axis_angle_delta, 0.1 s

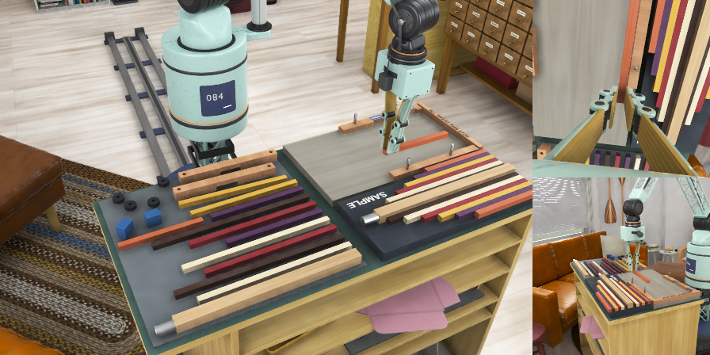R 746 283 123, 0 -2 -100, 100 7 0, 14. Camera 1735 -456 927, -74 29 -61, 37 93 0

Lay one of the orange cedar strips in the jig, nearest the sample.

position: -0.9 5.4 -0.6; rotation: 0.99 0.09 0.08 0.9; gripper: 0.7
